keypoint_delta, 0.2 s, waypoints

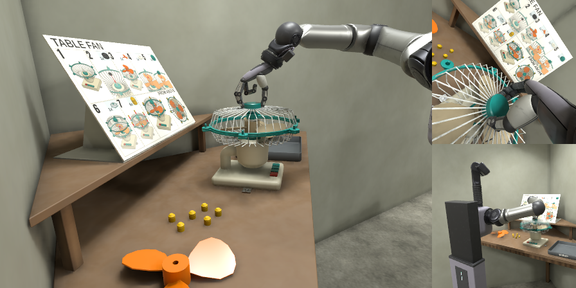R 100 103 779, 0 100 0, -98 0 20, 43, tips 12 11 104, 21 67 105, 5 67 105, -8 34 52. Base. Camera 1096, -1 27 96, 100 4 0

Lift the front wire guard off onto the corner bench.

R500486500485500503514500497t502524495i498486498m500487497r500500499 B500500500
